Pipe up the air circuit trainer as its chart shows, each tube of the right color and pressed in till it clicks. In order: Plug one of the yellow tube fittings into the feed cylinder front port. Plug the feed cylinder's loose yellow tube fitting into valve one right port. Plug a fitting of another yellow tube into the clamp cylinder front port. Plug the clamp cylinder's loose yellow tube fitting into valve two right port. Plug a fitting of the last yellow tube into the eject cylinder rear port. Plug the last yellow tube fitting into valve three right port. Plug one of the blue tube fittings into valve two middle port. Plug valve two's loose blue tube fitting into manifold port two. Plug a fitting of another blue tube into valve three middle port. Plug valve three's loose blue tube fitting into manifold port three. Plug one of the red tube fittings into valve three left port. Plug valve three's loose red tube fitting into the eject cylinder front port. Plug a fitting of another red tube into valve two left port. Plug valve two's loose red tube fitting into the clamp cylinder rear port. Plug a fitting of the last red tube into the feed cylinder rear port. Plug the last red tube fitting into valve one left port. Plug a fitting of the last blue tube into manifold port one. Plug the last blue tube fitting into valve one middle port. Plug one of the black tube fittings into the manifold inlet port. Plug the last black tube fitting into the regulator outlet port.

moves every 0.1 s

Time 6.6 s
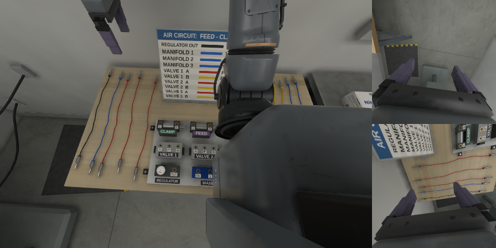C567 R444573354500600500494500400094e520500349 L394582147500600500494500400094e467512132 E413567

hold
R500499500 L500499500
R500496500e500496500 L500496500e500496500
R500493500e500492500 L500492500e500492500
R500489500e500489500 L500489500e500489500
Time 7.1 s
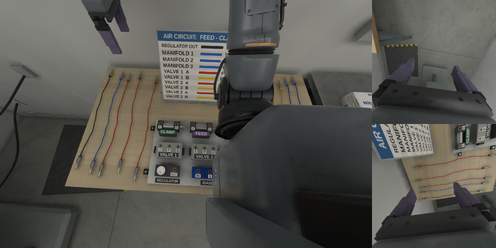C567 R444573354500600500494500400094e520500349 L394582147500600500494500400094e467512132 E413567

R500486500e500486500 L500486500e500486500
R500482500e500482500 L500483500e500482500
R500479500e500480500 L500479500e500480500
R500477500e500479499 L500477500e500479501
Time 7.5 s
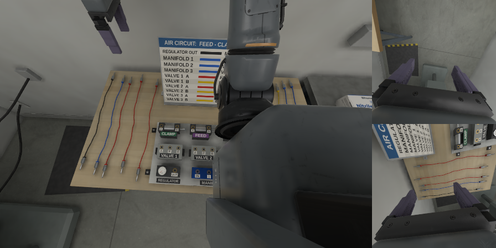C567 R444572354500600500494500400094e520500349 L395582147500600500494500400094e467512132 E413567

R500475500e500478497 L500475500e500478502
R500478500e500479499 L500478500e500479501
R500480500e500480500 L500480500e500480500
R500480500e500480500 L500480500e499480500
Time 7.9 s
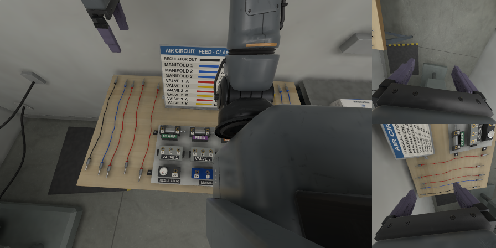C567 R444571353500600500494500400094e520499348 L395580147500600500494500400094e467512133 E413567

R500480500e500480500 L500480500e500480500
R500481500e500480501 L500481500e500480500
R500481500e500480500 L500481500e500480500
R500479500e500480500 L500480500e500480500
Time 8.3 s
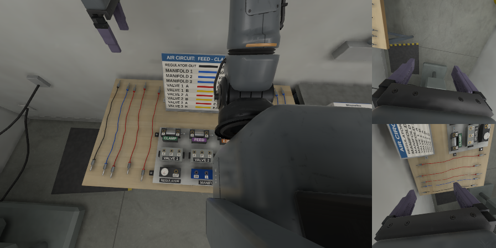C567 R444571353500600500494500400094e520499348 L395581147500600500494500400094e467512133 E413567

R500480500e500480500 L500480500e500480500
R500481500e500480501 L500480500e500480500
R500480500e500480500 L500479500e500480500
R500480500e500480500 L500480500e500480500
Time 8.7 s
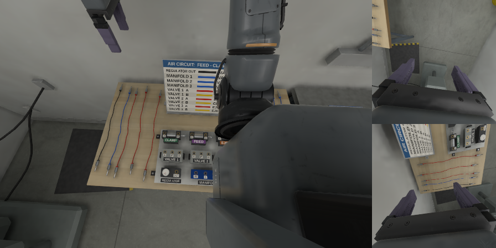C567 R444571353500600500494500400094e520499348 L395580147500600500494500400094e467512133 E413567

R500480500e500480500 L500481500e500480500
R500481500e500480500 L500481500e500480500
R500481500e500480500 L500481500e500481500
R500481500e500481500 L500481500e500481500
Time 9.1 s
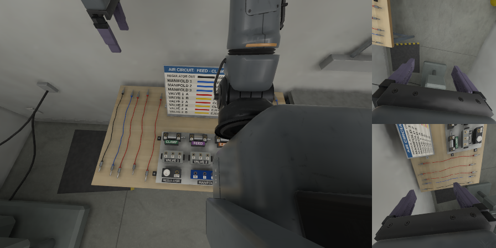C567 R444571353500600500494500400094e520499348 L395581147500600500494500400094e467512133 E413567

R500481500e500481500 L500481500e500481500
R500481500e500481501 L500481500e500481500
R500479500e500480500 L500480500e500480500
R500480500e499480500 L500480500e500480500
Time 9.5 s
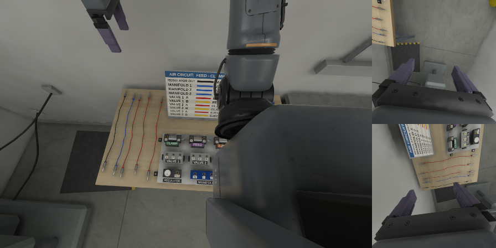C567 R444571353500600500494500400094e520499348 L395581147500600500494500400094e467512133 E413567

R500481500e500480500 L499481500e499481500
R500481500e500480500 L500480500e499480500
R500479500e500480500 L500479500e500479500
R500479500e500480500 L500479500e500479500
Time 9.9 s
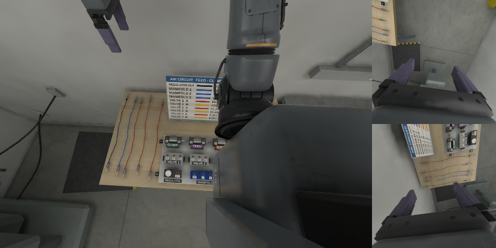C567 R444571353500600500494500400094e520499348 L394580147500600500494500400094e467512133 E413567

R500480500e500480500 L500481500e500480500
R500480500e500480500 L500480500e500480500
R500481500e500480500 L500480500e500480500
R500480500e500480500 L500479500e500480500
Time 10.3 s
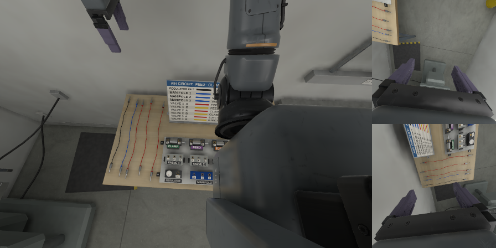C567 R444571353500600500494500400094e520499348 L394581147500600500494500400094e467512133 E413567

R500480501e500480500 L500480500e500480500
R499480500e500480500 L500480500e500480500
R500481500e500480500 L500481500e500480500
R500481500e500480501 L500482500e500481499
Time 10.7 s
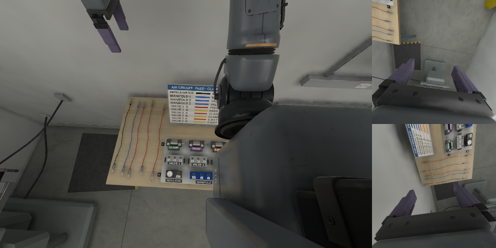C567 R444571353500600500494500400094e520499348 L394581147500600500494500400094e467512133 E413567

R500483500e500482502 L500484500e500481498
R500487500e500484503 L500487500e500484497
R500491500e500489502 L500491500e500489498
R500495500e500494500 L500494500e500494500
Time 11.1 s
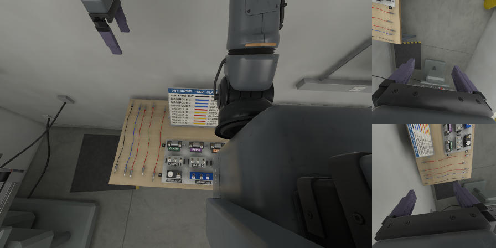C567 R444573354500600500494500400094e520500349 L394583147500600500494500400094e467512132 E413567

Re500498499
hold
hold
L501501502500502500460
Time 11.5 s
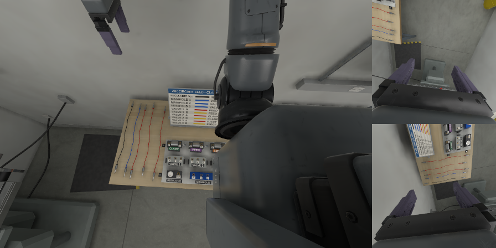C567 R444573354500600500494500400094e520500349 L394582147500600500494500400094e467512132 E413567

R500499500 L506511512502509497460e500497504
L511522524504518494460e496498507
L515531536506526491500e490505507
L518537543509531490460e485510508
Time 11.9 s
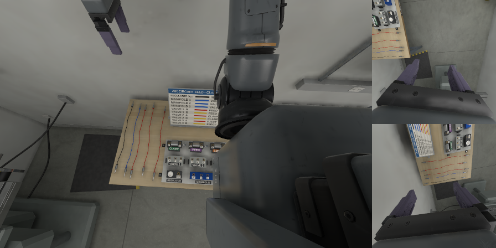C567 R444573354500600500494500400094e520500349 L400593159511599505464509407066e465513134 E413567

L519539546511533490460e482515509
L519538547512533491473e479518512
R500499500 L518536549513532491500
L517535549514531491500
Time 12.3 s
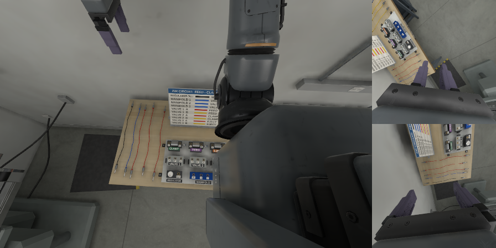C567 R444573354500600500494500400094e520500349 L408610180530594513427531439031e456520140 E413567

L517534551516531491500
L516533552518530492500e474531522
L514531553521528492500
L513528554523527491500
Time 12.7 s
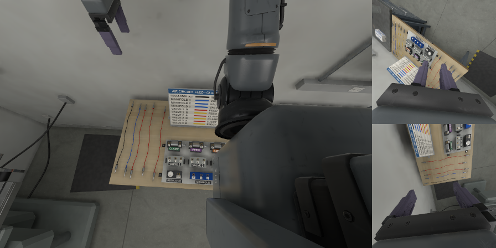C567 R444573354500600500494500400094e520500349 L415625203550584521416553488031e445533152 E413567

L512525555524525492500
L511522556526522492500
L508518557528519491500
L506513557530516490500
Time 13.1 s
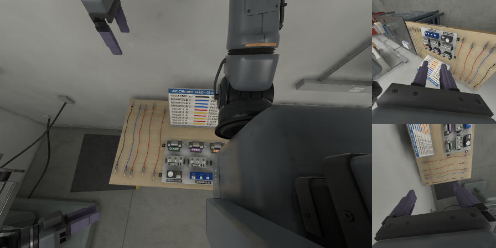C567 R444573354500600500494500400094e520500349 L420633229569565531428558538031e438547169 E413567

L503507556532511489500
L500501554533506488500e497551522
L497494549533501487500e501554514
L494487543533496486500e503554512
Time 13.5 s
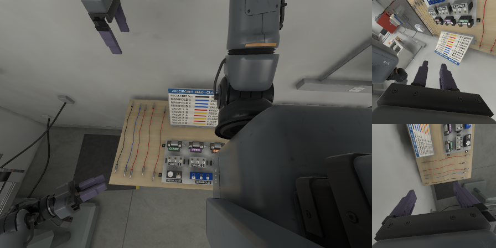C567 R444573354500600500494500400094e520500349 L420632251582530549443543569031e437568181 E413567

L491482535532490486500
L489479527530486485500
L487477518528482484500
L487477510525478484500
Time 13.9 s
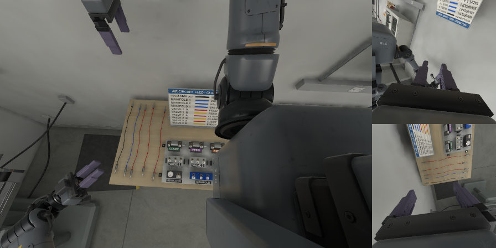C567 R444573354500600500494500400094e520500349 L416624263570485570435525571031e440588181 E413567

L488480501520477485500
L489483494515478486500
L492487489512478488500
L495492484509478489500e544561459
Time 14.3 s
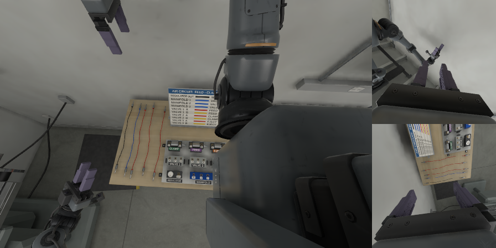C567 R444573354500600500494500400094e520500349 L413617261543459581420525555031e449609165 E413567

L496495480506478490500e555561463
L497499476504477489500e565556465
L500504470501474488500e574549463
L504509464498472488500e580537461
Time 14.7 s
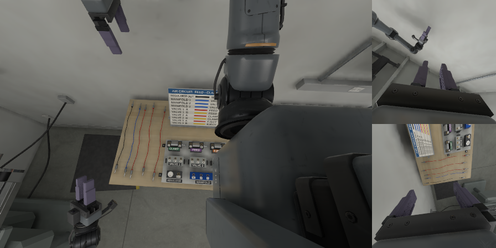C567 R444573354500600500494500400094e520500349 L413618249500451587410538521031e476633148 E413567

L508516457493470488500e584525461
L512523453489469487500e586513462
L517531451485471487500e582500463
L519536451482474488500e573488464
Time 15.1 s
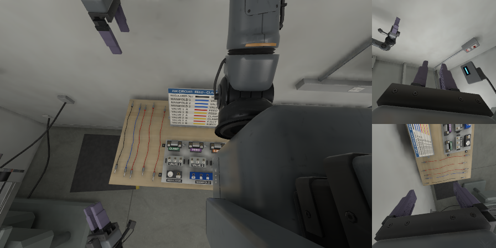C567 R444573354500600500494500400094e520500349 L417627231458469585417552478031e512639131 E413567

L521539452479477489500
L523542453477479489500
L524543454476481489500
L525544455474483488500
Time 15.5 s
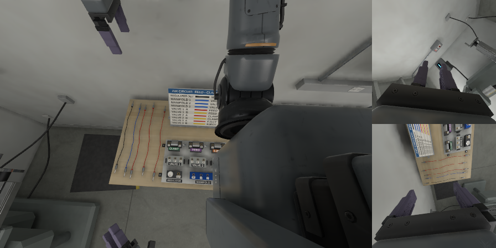C567 R444573354500600500494500400094e520500349 L427645210430506571439548437031e537628117 E413567

L526546455473485488500
L527547456473487489500
L528547457473489488500
L529547457472490487500e518484495
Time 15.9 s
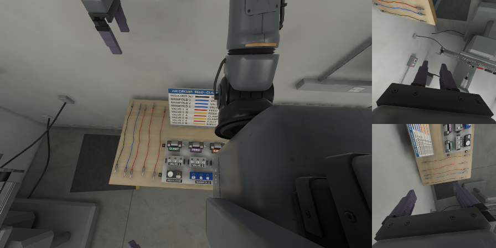C567 R444573354500600500494500400094e520500349 L440667187423548542464521409031e550617111 E413567

L529548456471491487500e515491500
L530546458472492488500e516499508
L527541465475494489500
L521532473481495491500
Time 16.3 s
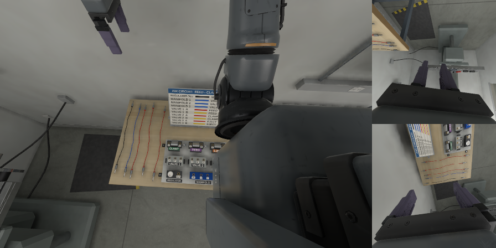C567 R444573354500600500494500400094e520500349 L452684170430570511475489404031e557615112 E413567

L511518486490497494500
hold
L499501500499500500500
L500501501
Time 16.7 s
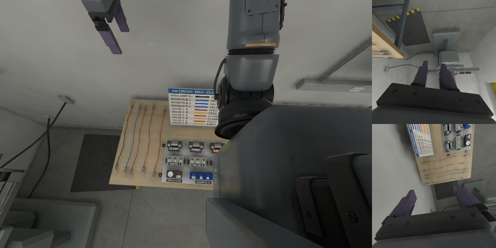C567 R444573354500600500494500400094e520500349 L453687168432573505476484404031e558616115 E413567

hold
B500500499
B498503493
B495508482
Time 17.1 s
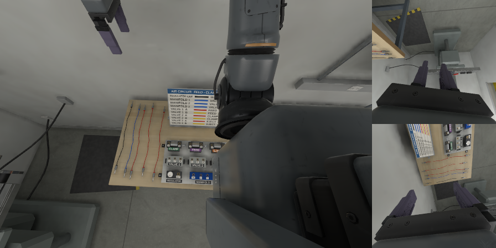C567 R444573354500600500494500400094e519500349 L453688168432573505476484404031e559616116 E413567

B492513470
B489518458
B486522448
B484526440
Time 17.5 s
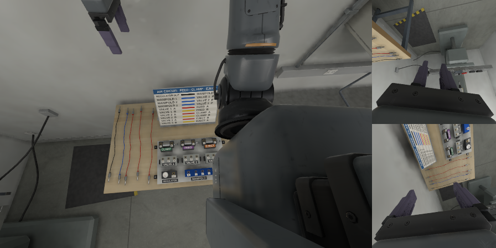C567 R444573354500600500494500400094e520500349 L453688168432573505476484404031e558617115 E413567

B482529434
B481531428
B481533425
B481533424
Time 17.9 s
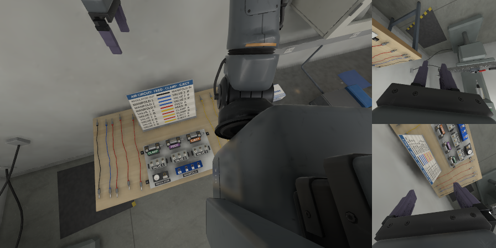C567 R444573354500600500494500400094e515500350 L453688168432573505476484404031e561617118 E413567

B481533425
B482531428
B483529432
B484526439
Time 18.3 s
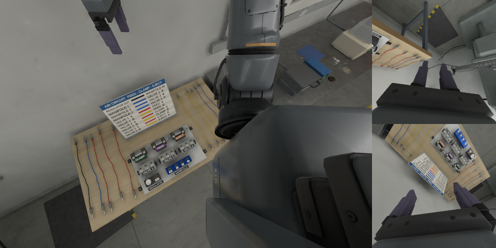C567 R444573354500600500494500400094e516500350 L453688168432573505476484404031e560617117 E413567

B486523447
B489519457
B492514468
B494508480
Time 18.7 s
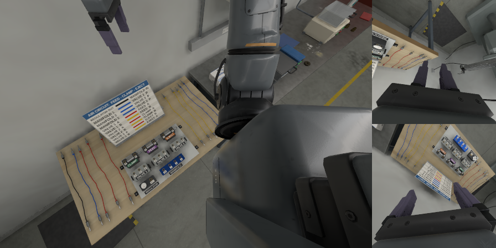C567 R444573353500600500494500400094e519500349 L453687168432573505476484404031e559616116 E413567

B497503491
hold
hold
hold
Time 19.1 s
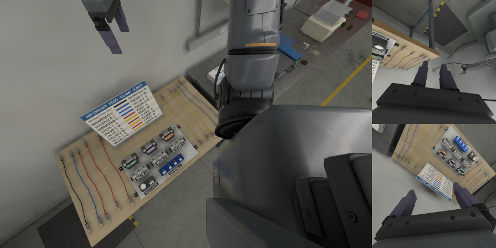C567 R444573354500600500494500400094e520500349 L453688168432573505476484404031e558616115 E413567

hold
L494508496493497495500
L489516493487493488500
L493518494490491479500
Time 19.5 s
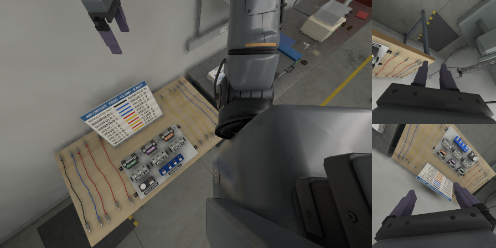C567 R444573354500600500494500400094e520500349 L451692166441581492480476405031e556624121 E413567

L502514493496491476500e489529532
L507499497504497492500
L510487507511505512500
L509484508510509520500
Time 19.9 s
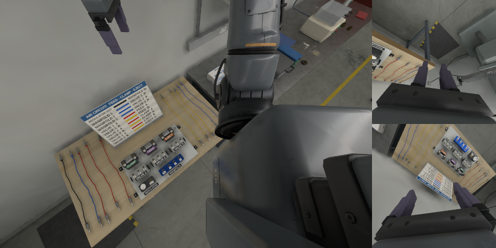C567 R444573354500600500494500400094e520500349 L454691166444583498479484404031e563628133 E413567

L502484507506508521500
L499490505503505513500
L500497503501502505500
hold
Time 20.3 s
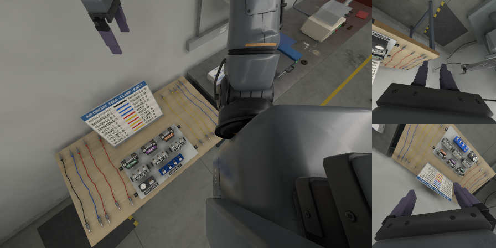C567 R444573354500600500494500400094e520500349 L454688168432573505476484404031e570621131 E413567

hold
hold
hold
R504516498493502502460e511509512
R509534496486505504460e521525528
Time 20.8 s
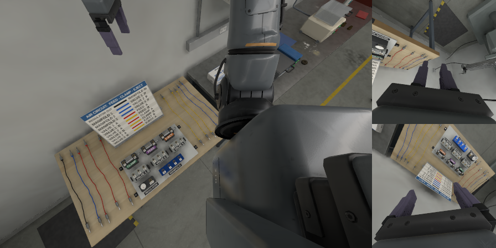C567 R444573353499600499494499400094e522502351 L454688168432573505476484404031e570621131 E413567

R513547493482506504460 L501500500
R515554492480507504500
R518557491480508502500
R519557490481507500460e522560531
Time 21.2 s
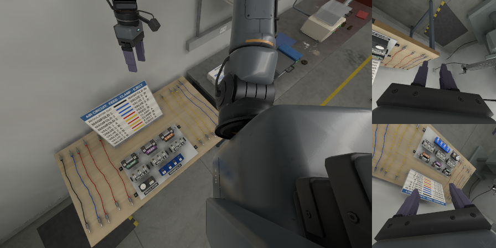C567 R451598350491594468483467407067e533525370 L454687168432573505476484404031e570621131 E413567

R519555490483506498464e519545519
R521555491485506496500e515530510
R523556492487507494500e510521506
R525555492488507493500e505515504
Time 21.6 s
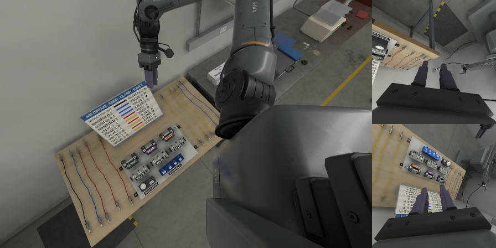C567 R460622346492585448472448420031e539541375 L454687168432573505476484404031e570621131 E413567

R526555491490506492500e498513504
R527555492492506490500
R527554492494506488500
R529554491496506486500
